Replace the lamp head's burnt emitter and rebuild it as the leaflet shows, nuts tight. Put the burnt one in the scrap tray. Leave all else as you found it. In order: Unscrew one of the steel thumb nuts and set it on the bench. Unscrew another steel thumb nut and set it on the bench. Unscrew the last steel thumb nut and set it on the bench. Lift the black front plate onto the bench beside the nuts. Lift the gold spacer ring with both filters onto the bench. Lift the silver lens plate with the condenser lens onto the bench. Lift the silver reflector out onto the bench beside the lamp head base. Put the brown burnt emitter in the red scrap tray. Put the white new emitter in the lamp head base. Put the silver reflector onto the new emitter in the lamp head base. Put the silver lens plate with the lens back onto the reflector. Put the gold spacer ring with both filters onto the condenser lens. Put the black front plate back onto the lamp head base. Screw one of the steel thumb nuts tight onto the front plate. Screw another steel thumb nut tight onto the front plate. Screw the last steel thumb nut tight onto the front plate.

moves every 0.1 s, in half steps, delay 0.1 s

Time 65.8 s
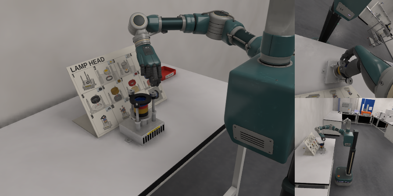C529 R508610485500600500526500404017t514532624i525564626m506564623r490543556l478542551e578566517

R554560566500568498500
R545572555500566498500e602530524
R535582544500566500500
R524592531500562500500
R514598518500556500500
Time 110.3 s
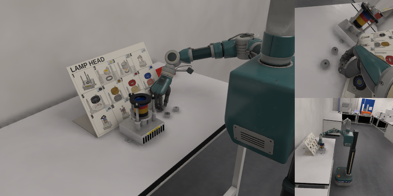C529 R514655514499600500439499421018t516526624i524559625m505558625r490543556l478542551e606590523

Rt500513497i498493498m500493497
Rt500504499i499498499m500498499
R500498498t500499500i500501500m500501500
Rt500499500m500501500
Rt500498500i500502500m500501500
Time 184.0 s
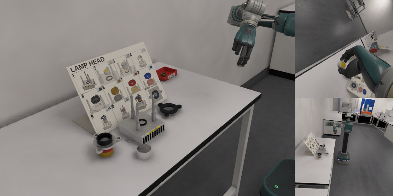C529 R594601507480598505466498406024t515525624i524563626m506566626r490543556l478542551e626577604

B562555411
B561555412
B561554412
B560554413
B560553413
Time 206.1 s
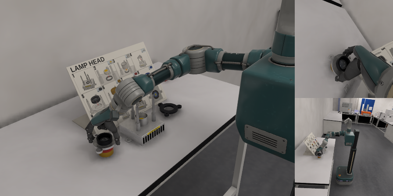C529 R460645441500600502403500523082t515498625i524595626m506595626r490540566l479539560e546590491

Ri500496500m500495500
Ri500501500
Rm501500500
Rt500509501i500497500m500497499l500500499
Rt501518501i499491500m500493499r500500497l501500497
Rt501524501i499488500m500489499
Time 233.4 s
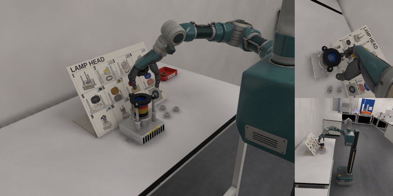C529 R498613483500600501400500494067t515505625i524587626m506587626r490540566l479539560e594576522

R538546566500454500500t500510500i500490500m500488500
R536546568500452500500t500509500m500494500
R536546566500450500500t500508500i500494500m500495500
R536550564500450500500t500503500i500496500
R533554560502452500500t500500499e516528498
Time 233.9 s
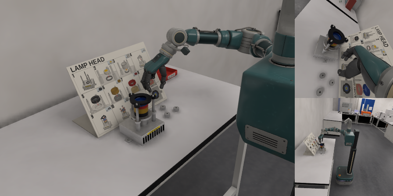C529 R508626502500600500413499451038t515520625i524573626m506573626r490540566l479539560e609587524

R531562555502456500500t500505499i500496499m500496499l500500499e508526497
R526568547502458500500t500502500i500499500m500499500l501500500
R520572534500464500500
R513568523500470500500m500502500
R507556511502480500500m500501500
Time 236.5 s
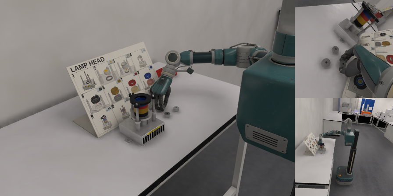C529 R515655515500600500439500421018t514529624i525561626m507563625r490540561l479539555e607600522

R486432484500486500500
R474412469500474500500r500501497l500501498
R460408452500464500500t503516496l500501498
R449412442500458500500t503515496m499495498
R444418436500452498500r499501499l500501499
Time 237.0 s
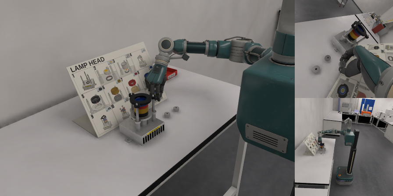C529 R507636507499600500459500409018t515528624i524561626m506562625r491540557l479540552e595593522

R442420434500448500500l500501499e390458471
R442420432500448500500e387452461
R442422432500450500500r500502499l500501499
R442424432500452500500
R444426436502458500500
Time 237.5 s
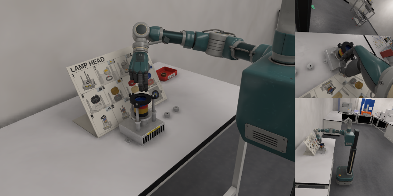C529 R492616491500600499502499400018t515528624i524561626m506562625r490543556l478542551e568582511

R451444441502466500500
R460474452500476500500
R472508467500486500500
R486532482500492500500
R495534491
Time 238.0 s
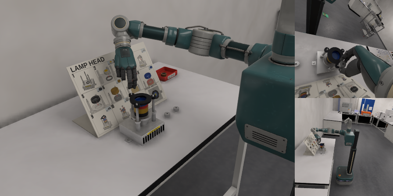C529 R483611481500600500522500402018t515528624i524561626m506562625r490543556l478542551e553578499

R500520496
hold
hold
R503506496
R506510497500504500500e507502507
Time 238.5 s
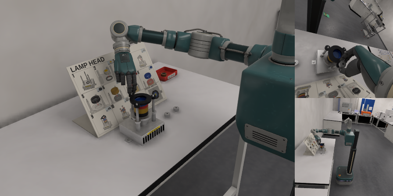C529 R483614480500600499522500403018t515528624i524561626m506562625r490543556l478542551e553579500

R506508497500520500500e518504520
R502504498502544500500t502516496e536508534
R500504498502572500500t502515496m501496499
R500500498500594500500t503517495i498489496m501495498
R500500500498606500500t503519495i498488496m500494498e588506560
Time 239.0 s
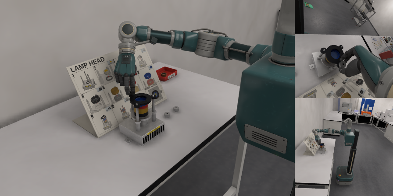C529 R483616480500600501477501403018t514529624i524560626m506563625r490543556l478542551e565582509

R500500500498608502500t504520494i497488496m499492498
R500500498500604502500t505520494m499492497
R500500498500598502500m500492497
R498500498500584500500e536466516
R500500498500566500500
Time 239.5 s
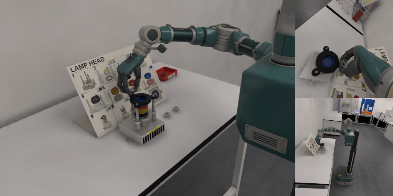C529 R483616480500600500411500454018t514529624i524561626m506562625r490543556l478542551e581577518

R500498498500540500500t504518495m500493498
R500496498500518500500t503514496i498489496m500495498
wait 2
Rt502514496i498491497m500496498
R502498496t501506499i499496499m500498499
Rt500499500i500501500m500501500
Ri500501500m500501500
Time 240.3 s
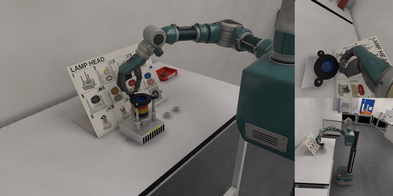C529 R483616480500600500404500471021t514527625i525562626m506564625r490543556l478542551e583574519

Rt500498500i500501500m500502500
R501498494t500498500i500502500m500502500
R512498478t500496500i499505500m500504500e506490501
R524496463t501495500i499509499m500507500r500499502l500499501
R534496464t501497500i499507499r500498506l501498505
R532498482i500503499m500504499r500499505l500498504
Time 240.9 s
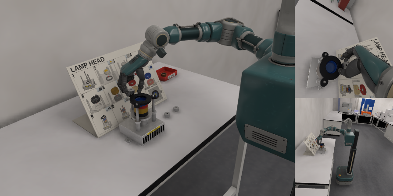C529 R487615475500600500404500471034t515522625i524571626m506571626r490541558l478541553e584572519

R517500520t500501500m501500500r500499503l501498505
R498502553m500499500r500498503l500499504
R480502573r500498503l501500504
R467504576m498491498r500500502
R446504539i498496500m498487498r500500502
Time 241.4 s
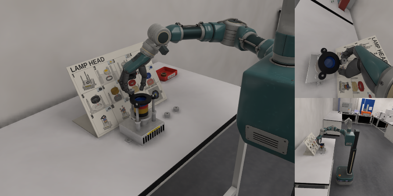C529 R485615485500600500405500470038t515523625i526578626m507573626r490539564l479539559e586575520

R434500484i497491499m499496499r500501501e434496474
R459498424i499497500m500501500r500501501e445488476
R504498401i500499500r500501501e481484490
R558498429i501501500e527490511
R585498466t516507501e561498525
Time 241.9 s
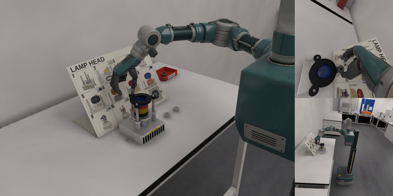C529 R482616475500600500404500470039t508516625i524570625m506570625r490540566l479539560e580572518

R557498523t510508499e559504523
R518502562t502502499
R483504577t499500500
R465504579m498494499
R446504539i498497500m497488498
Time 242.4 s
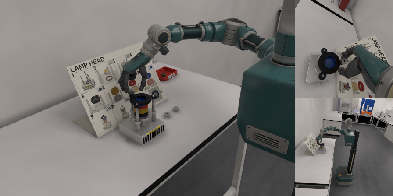C529 R485615485500600500405500470038t516523624i526578626m507573626r490541566l479539560e586574520

R436502484i497492499m499496499
R459498424m499500500e447486476
R504496401m500501500
R558496431t503501500i501501500
R585496466t516508501m501501500
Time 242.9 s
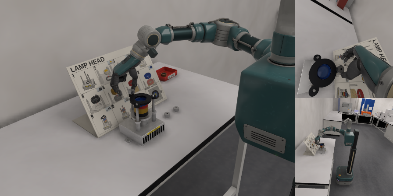C529 R482616475500600500405500470039t509516625i523570625m506570625r490541566l479539560e580572518

R559498525
R518502562t502502500
R483504577t499500500
R465506579m498493499e494508499
R446506539m497488498e458500485
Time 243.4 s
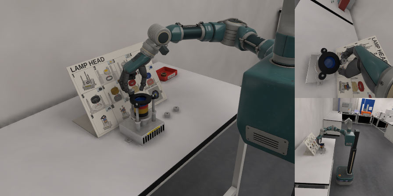C529 R485615485500600500405500470037t516523624i526578626m507573626r490541566l479539560e586574520

R434502484i497491499m499496499e434496474
R459498424i499497500m499500500e445492476
R505498403e481486490
R560498430i500501500e532486512
R585496466t517506501
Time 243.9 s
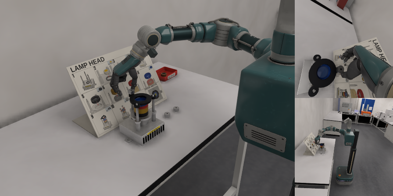C529 R482616475500600500404500470039t507516624i523570625m506570625r490541566l479539560e580571518

R559498523t511508500
R517500560t502502500
R483504577t498500500
R467504580m498494499
R448504540m498489498
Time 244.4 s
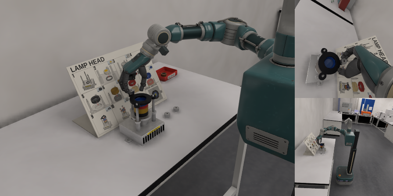C529 R485616485500600500405500470037t515523624i525578626m506573626r490541566l479539560e586574520

R436500484i499492499m500497499
R459498424i500498500m501500500e445488476
R504498401e481482490
R558498431m500501500e532484512
R585498468t516508501
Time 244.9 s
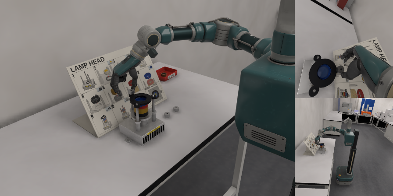C529 R482616475500600500405500470040t508516624i524571625m507570625r490541566l479539560e580571518

R559498525t510508500
R518500562t502502500
R483502577t499500500
R465504579
R446504541m498488498
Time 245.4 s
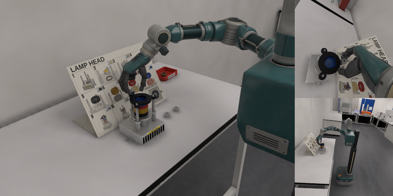C529 R485616485500600500405500470037t516523624i525577626m507573625r490541566l479539560e586574520

R436502485i498492499m499497500e434494474
R461498426i500498500
R506498401m500501500
R560498428i500501500
R585496466t516507501
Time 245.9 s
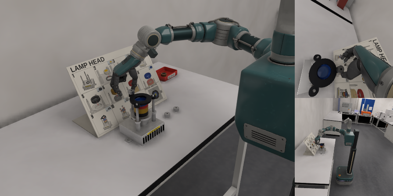C529 R482616475500600500404500470039t508516624i524570625m506570625r490541566l479539560e580571518

R559498525t509508500
R518502562t502502500e538506514
R483504577t499500500
R465504581m498494499
R446504541m498489498
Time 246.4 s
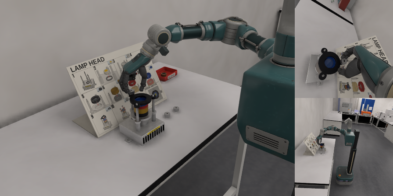C529 R485616485500600500405500470037t516523624i525578626m506573626r490541566l479539560e587573520

R436500485i498492499
R461496424m499500500
R506498401i500499500m500501500e481482490
R558498429e532482512
R583498468t516507501i500501500
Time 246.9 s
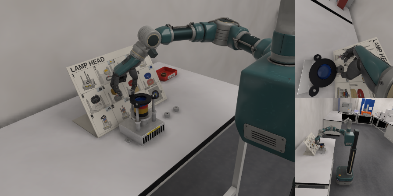C529 R480616477501600500404501471042t502513624i524570625m506570625r490541566l479539560e578572517

R559498525t509508500
R518500562t502502500
R483502577t499500500
R465504581
R446506541m498488498
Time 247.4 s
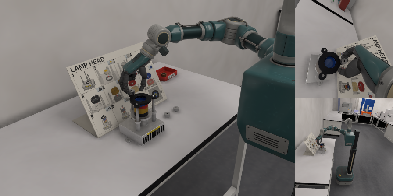C529 R485616485500600500405500470038t516523624i525578626m506573625r490541566l479539560e587573520

R436500484i498491500m500497500e434496474
R461496424i500498500e447482476
R501496405m500501500
R533498454m500501500
R539498505t515507501
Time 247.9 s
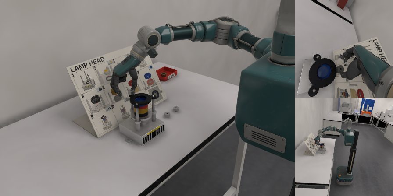C529 R481616477500600500404500470042t507514624i524570625m506570625r490541566l479539560e579571517

R524500529t512512500
Rt504505499
Rt499501500
Rt497498500
hold
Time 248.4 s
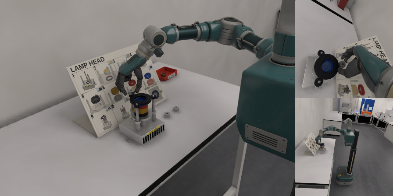C529 R483616480500600500404500471032t516524624i524571625m506571625r490541566l479539560e583572519

R509498487
R519498470
R528498462
R533498470
R526500499e523494507
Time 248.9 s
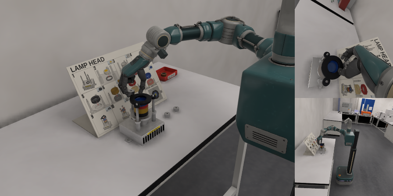C529 R488616475500600500404500471033t515523624i524571625m506571625r490541566l479539560e585571519

R508500537
R489500564
R473502582
R457504562m497488497
R436504518i497493499m498490497
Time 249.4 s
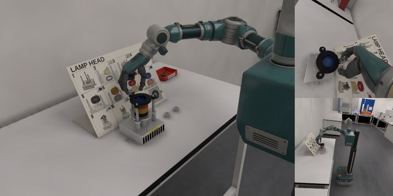C529 R484616487500600500405500470036t515523624i525575626m506572625r490541566l479539560e586573520

R444500452i498494499m500498500
R479498406i500499500m500501501e459480481
R519496423e496482497
R540498481t509504500m500501500e530496513
R538496516t519505502
